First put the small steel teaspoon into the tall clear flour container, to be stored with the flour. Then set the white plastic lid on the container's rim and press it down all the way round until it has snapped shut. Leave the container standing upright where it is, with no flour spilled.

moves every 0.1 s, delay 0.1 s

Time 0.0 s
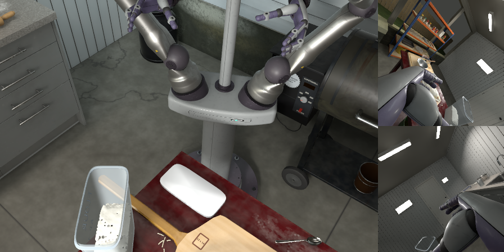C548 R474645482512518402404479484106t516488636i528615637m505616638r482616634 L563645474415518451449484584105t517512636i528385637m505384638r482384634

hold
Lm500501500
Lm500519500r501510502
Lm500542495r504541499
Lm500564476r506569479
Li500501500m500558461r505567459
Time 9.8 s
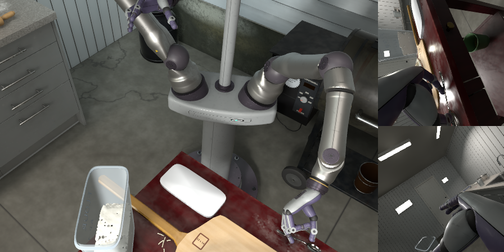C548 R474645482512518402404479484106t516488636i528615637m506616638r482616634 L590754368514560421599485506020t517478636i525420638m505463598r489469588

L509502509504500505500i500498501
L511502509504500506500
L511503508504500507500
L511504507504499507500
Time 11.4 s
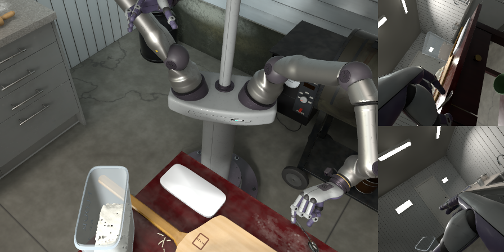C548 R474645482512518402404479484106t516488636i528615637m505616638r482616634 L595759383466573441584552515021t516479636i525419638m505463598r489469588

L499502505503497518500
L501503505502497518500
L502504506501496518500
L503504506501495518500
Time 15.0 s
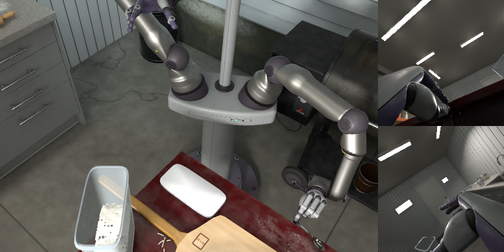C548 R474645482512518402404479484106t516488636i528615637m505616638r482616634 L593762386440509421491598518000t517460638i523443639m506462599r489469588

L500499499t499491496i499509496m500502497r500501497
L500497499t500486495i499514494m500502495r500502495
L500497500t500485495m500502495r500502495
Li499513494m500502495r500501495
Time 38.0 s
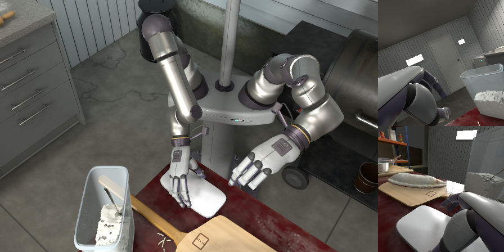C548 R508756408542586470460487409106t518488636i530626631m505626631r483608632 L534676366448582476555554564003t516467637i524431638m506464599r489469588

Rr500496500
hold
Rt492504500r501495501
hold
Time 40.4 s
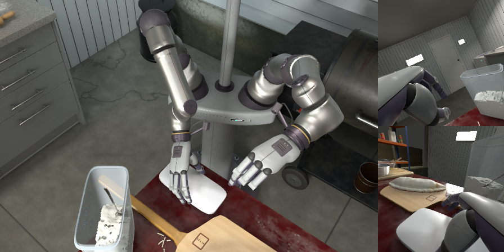C548 R508749408541586470460487409106t513487635i530626631m505626631r483607632 L534676366448582476555554564003t516467637i524431638m505464599r489469588

Rt498505501r499495501
Rt497505501r499495500
hold
hold
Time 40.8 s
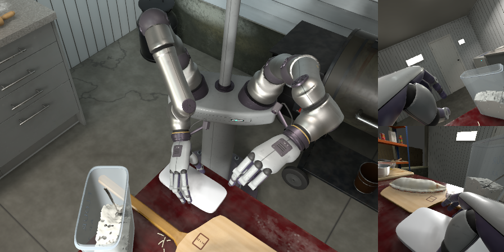C548 R508749408542586470460487409106t512487635i530626631m505626631r483607632 L534676366448582476555554564003t516467637i524431638m506464599r489469588

hold
hold
hold
hold
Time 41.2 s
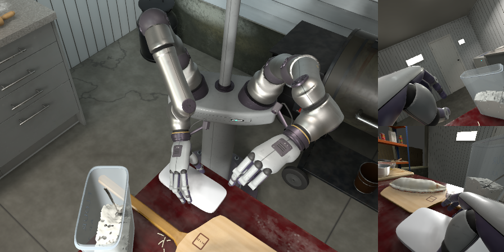C548 R508749408542586470460487409106t511487635i530626631m506626631r483607632 L534676366448582476555554564003t516467637i524431638m505464599r489469588

hold
hold
hold
hold
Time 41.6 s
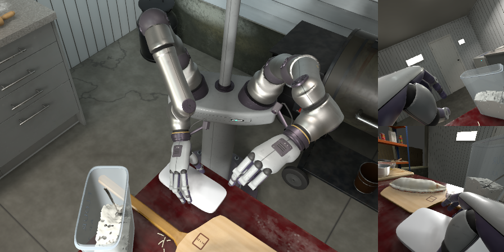C548 R508749408542586470460487409106t511487635i530626631m505626631r483607632 L534676366448582476555554564003t516467637i524431638m506464599r489469588

hold
hold
hold
hold
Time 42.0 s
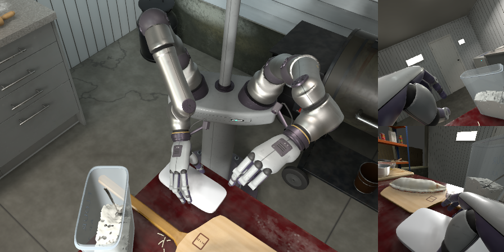C548 R508749408542586470460487409106t511487635i530626631m505626631r483607632 L534676366448582476555554564003t516467637i524431638m506464599r489469588

hold
hold
hold
hold
R499493501
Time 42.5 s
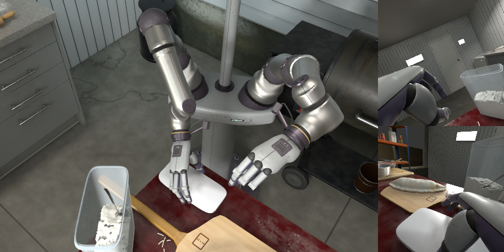C548 R508749408542586470460487409106t511487635i530626631m506626631r483607632 L534676366448582476555554564003t516467637i524431638m506464599r489469588

R498484501501501500500
R498475500500501499500
R499469499498501496500
R494462499496504491500
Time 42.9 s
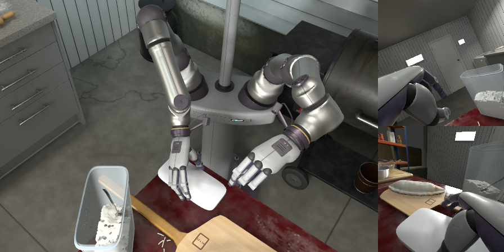C548 R507741408542585469459487410106t511487635i530626631m506626631r483607632 L534676366448582476555554564003t516467637i524431638m505464599r489469588

R489457499494508488500
R485453502492512488500
R483453505493514490500
R481457506494516495500
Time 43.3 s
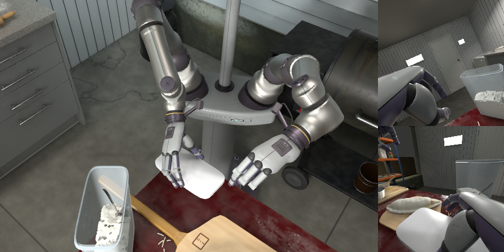C548 R503721408550574455445487418106t511487635i530626631m505626631r483607632 L534676366448582476555554564003t516467637i524431638m505464599r489469588

R480461506495518499500
R480463505497518500500
R479464501499518501500
R478462495501518501500
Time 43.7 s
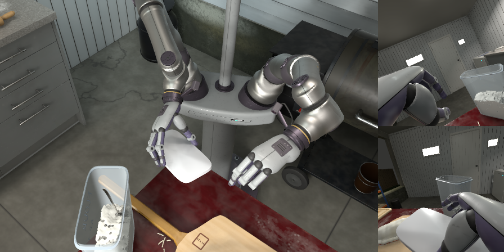C548 R493703410538569438425484436106t511487635i530626631m505626631r483607632 L534676366448582476555554564003t516467637i524431638m505464599r489469588

R476460489501518501500
R474460481501516500500
R473463474501513500500
R472468468500511501500
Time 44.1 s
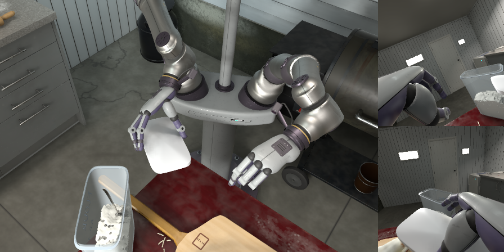C548 R481686404521570432411485457106t511487635i530626631m506626631r483607632 L534676366448582476555554564003t516467637i524431638m506464599r489469588

R471472464500510501500
R470479460499509500500
R470483459497508500500
R470487457495507501500
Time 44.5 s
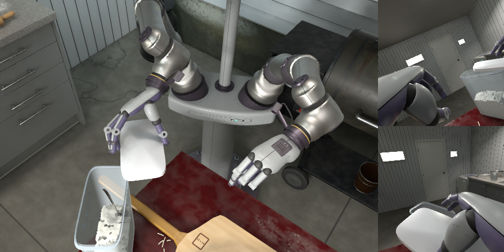C548 R468675387511571430406485470106t511487635i530626631m505626631r483607632 L534676366448582476555554564003t516467637i524431638m506464599r489469588

R471490457493506501500
R474494459491505500500
R477496463489504499500
R481498470490504500500
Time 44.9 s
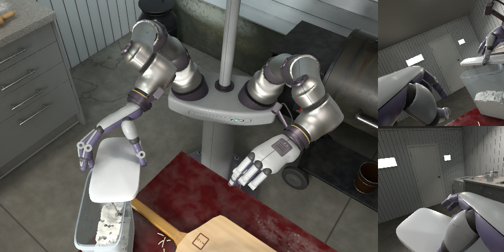C548 R456671369505564423404483480106t511487635i530626631m505626631r483607632 L534676366448582476555554564003t516467637i524431638m506464599r489469588

R487499479492503500500
R493499490495502500500
R497499497
hold
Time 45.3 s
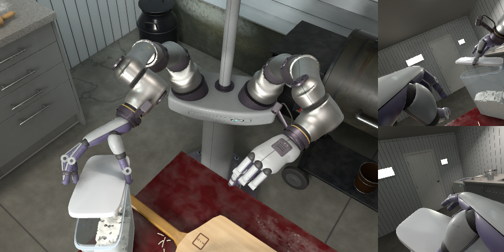C548 R451671362502557418403482485106t511487635i530626631m506626631r483607632 L534676366448582476555554564003t516467637i524431638m506464599r489469588

hold
hold
hold
hold
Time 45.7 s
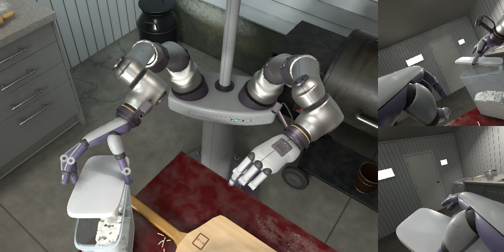C548 R451671362502557418403482485106t511487635i530626631m505626631r483607632 L534676366448582476555554564003t516467637i524431638m506464599r489469588

hold
hold
hold
hold
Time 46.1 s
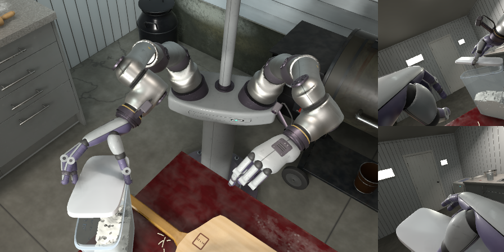C548 R451671362502557418403482485106t511487635i530626631m505626631r483607632 L534676366448582476555554564003t516467637i524431638m506464599r489469588

hold
R500501500
R498508498
R496515496500501500500
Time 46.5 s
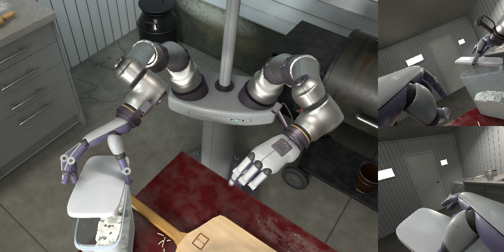C548 R451671362502556418403482485106t511487635i530626631m505626631r483607632 L534676366448582476555554564003t516467637i524431638m505464599r489469588

R496517496
R498515496
R499514496
R500514496
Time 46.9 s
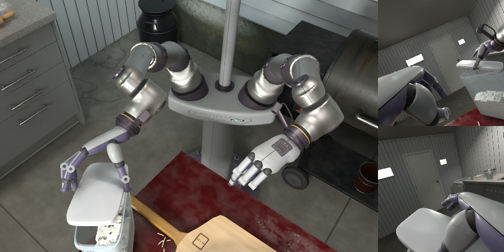C548 R450678360502556417403482486106t511487635i530626631m505626631r483607632 L534676366448582476555554564003t516467637i524431638m505464599r489469588

R500512497
R500511497
R500506498
hold
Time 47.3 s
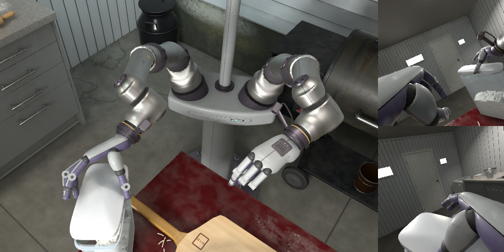C548 R450683358502557418403482486106t511487635i530626631m505626631r483607632 L534676366448582476555554564003t516467637i524431638m506464599r489469588

hold
R500500500
hold
hold
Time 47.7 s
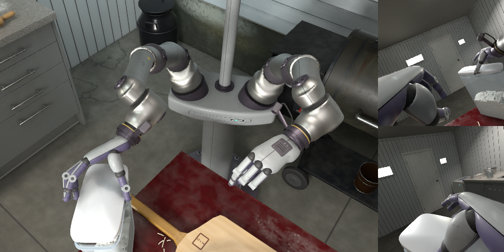C548 R450683358502557418403482486106t511487635i530626631m506626631r483607632 L534676366448582476555554564003t516467637i524431638m506464599r489469588

hold
hold
hold
hold
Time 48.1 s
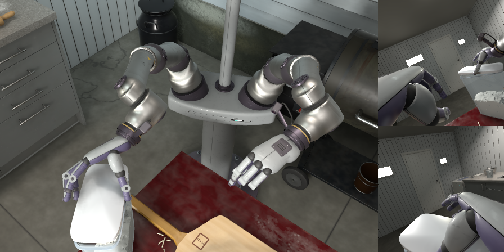C548 R450683358502557418403482486106t511487635i530626631m506626631r483607632 L534676366448582476555554564003t516467637i524431638m506464599r489469588

hold
hold
hold
R500503499
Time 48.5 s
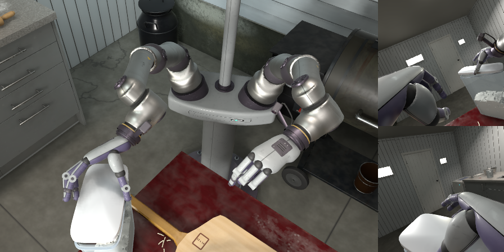C548 R450683358502557418403482486106t511487635i530626631m505626631r483607632 L534676366448582476555554564003t516467637i524431638m506464599r489469588

R500507497
R500509497
R500508499
hold
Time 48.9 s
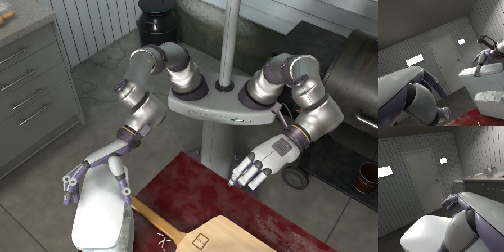C548 R450686357502557418403482486106t511487635i530626631m505626631r483607632 L534676366448582476555554564003t516467637i524431638m505464599r489469588

R500502500
hold
hold
hold
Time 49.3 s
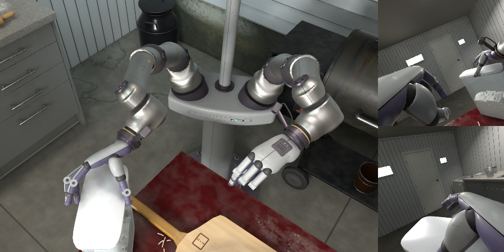C548 R450687357502556418403482486106t512487635i530626631m505626631r483607632 L534676366448582476555554564003t516467637i524431638m505464599r489469588

R500501500500501500500
hold
hold
hold
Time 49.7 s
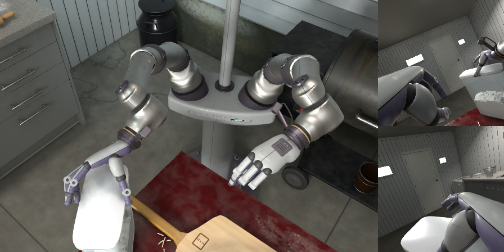C548 R450687358501556417403482486106t512487635i530626631m506626631r483607632 L534676366448582476555554564003t516467637i524431638m506464599r489469588

hold
hold
hold
hold
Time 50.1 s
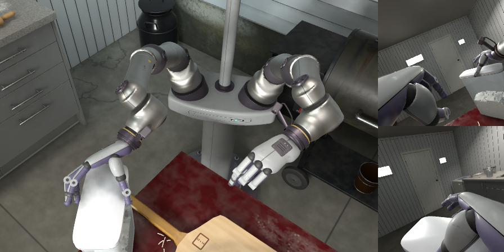C548 R450687358501556417403482486106t512487635i530626631m506626631r483607632 L534676366448582476555554564003t516467637i524431638m506464599r489469588

hold
Rt499504501r500496500
R501500500t500501500r500499500
R502499500t500499500r500501500
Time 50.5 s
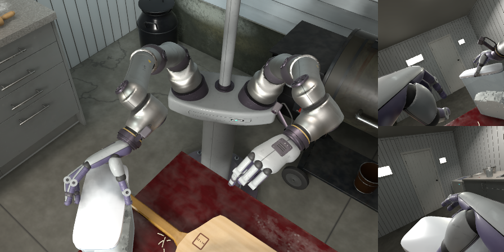C548 R450687358501557418403482486106t512487635i530626631m505626631r483608632 L534676366448582476555554564003t516467637i524431638m505464599r489469588

R502498500
R502499499i500499501m500499501
Ri500498502m500498502
R501499500i500497502m500497502
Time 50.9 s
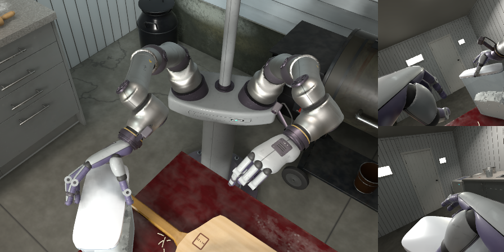C548 R450687357501557418403482486106t512486635i529625632m505625632r483610632 L534676366448582476555554564003t516467637i524431638m506464599r489469588

hold
hold
Rr500498500
Ri500499500
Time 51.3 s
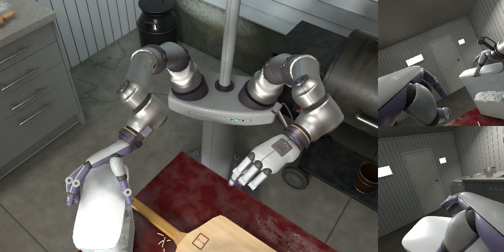C548 R450686358501557418403482486106t512486635i529623633m506623633r483610632 L534676366448582476555554564003t516467637i524431638m506464599r489469588

Rt500500499r500497501
hold
Rr500497501
Rt500499500r500497500
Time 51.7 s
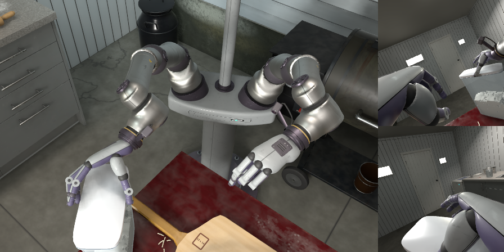C548 R450686358501557418403482486106t512486634i529622633m506623633r483609632 L534676366448582476555554564003t516467637i524431638m505464599r489469588

Rr500497500
Rr500497500
hold
hold
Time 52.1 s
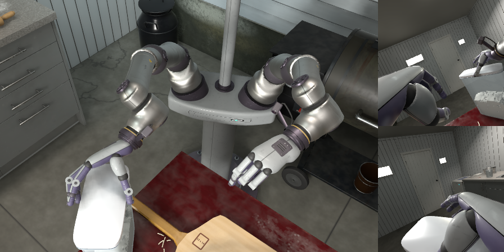C548 R450686358501557418403482486106t512486634i529622633m505623633r483609632 L534676366448582476555554564003t516467637i524431638m506464599r489469588

hold
hold
hold
hold
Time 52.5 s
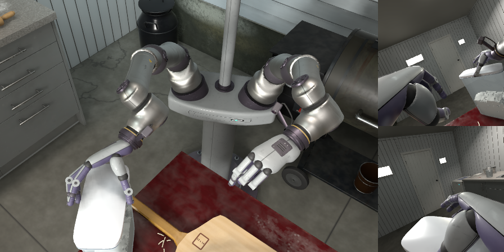C548 R450686358501557418403482486106t512486634i529622633m506623633r483609632 L534676366448582476555554564003t516467637i524431638m505464599r489469588

hold
hold
hold
hold
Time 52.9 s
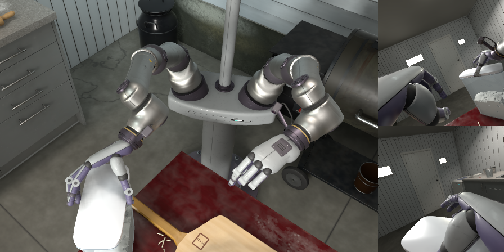C548 R450686358501557418403482486106t512486634i529622633m506623633r483608632 L534676366448582476555554564003t516467637i524431638m505464599r489469588

hold
hold
hold
hold
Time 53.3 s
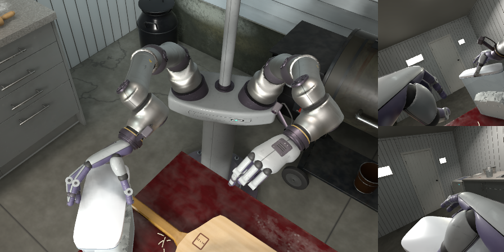C548 R450686358501557418403482486106t512486634i529622633m505623633r483608632 L534676366448582476555554564003t516467637i524431638m505464599r489469588

Rr500498501
hold
hold
hold
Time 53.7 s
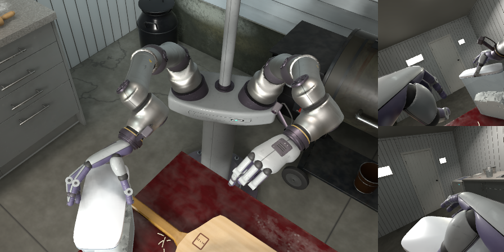C548 R450686358501557418403482486106t512486634i529622633m505623633r483609633 L534676366448582476555554564003t516467637i524431638m505464599r489469588

hold
Rr500497500
hold
hold
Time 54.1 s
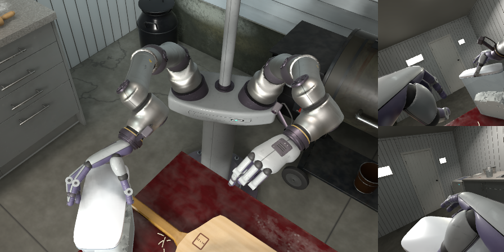C548 R450686358501557418403482486106t512486634i529622633m505623633r483608632 L534676366448582476555554564003t516467637i524431638m506464599r489469588

hold
Rr500498500
hold
hold
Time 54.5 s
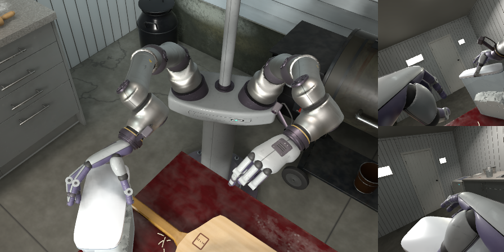C548 R450686358501557418403482486106t512486634i529622633m506623633r483608632 L534676366448582476555554564003t516467637i524431638m505464599r489469588

hold
hold
hold
hold
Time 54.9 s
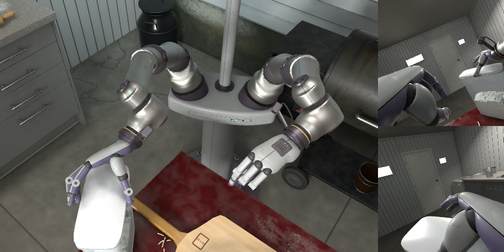C548 R450686358501557418403482486106t512486634i529622633m505623633r483608632 L534676366448582476555554564003t516467637i524431638m506464599r489469588

Rr500499500
Rt500497498i500503498m500502498r500502500
R499501500t501491494i501509494m500508494r499507500
Rt503485492i501509494m500509494r499513497
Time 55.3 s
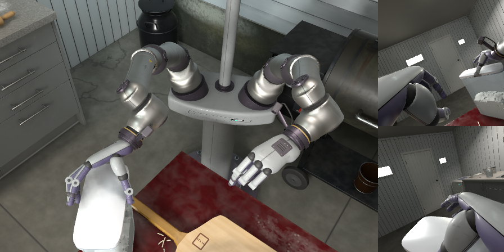C548 R450686357501556417403482486106t512482632i530625630m506626631r483612632 L534676366448582476555554564003t516467637i524431638m506464599r489469588

R499501500r498518493
Rt507493496r498517491
Rt503497498i500501499
Rt501499500
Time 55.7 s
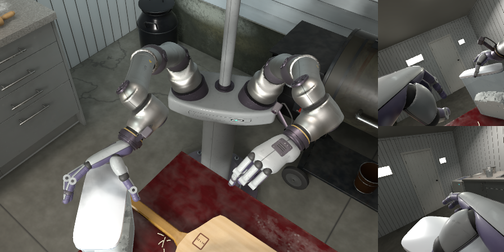C548 R450687357501556417403482486106t519470627i530631626m505632627r481632624 L534676366448582476555554564003t516467637i524431638m505464599r489469588

Rt499500499
Rt495501499
Rt499500499
Rt500501499m500499500
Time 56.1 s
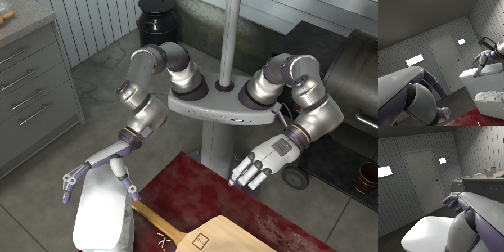C548 R450687357501556417403482486106t515470626i530632626m505632627r481633623 L534676366448582476555554564003t516467637i524431638m505464599r489469588

R501494499t502506503i499495504m500494504r501494505
R502484497500499500500t500511507i499489508m500488508r501489508
R502484495499497500500t500512508i499489508m500489508r501488508
R501492492497494501500t500509505i499488507m500489506r501487507
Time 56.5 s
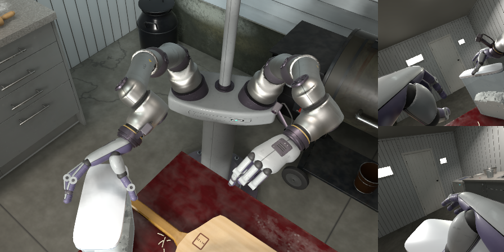C548 R451682356503556417403482485106t516480632i529622633m506622634r482623630 L534676366448582476555554564003t516467637i524431638m505464599r489469588

R500499491496493502500t500503501i499488505m500488504r501488504
R499501491496493502500t500505502i499488503m500488502r501488502
R499501491496493501500t500509503i499491502m500490501r501489500
R499501490496492501500t500512502i499491500m500489500r501488500
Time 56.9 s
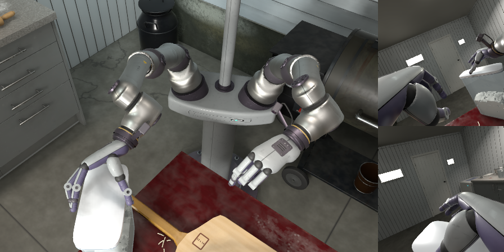C548 R451682352510552415406478475104t516488636i528608638m505608638r483608634 L534676366448582476555554564003t516467637i524431638m505464599r489469588

R500501490496492501500t500510501i499488500m500488500r501488500
R499501491496493501500t500509500i499489500m500489500r500495500
R500501491496493501500t500511500i500496500m500495500r500495500
R499502490496492501500t500504500m500499500
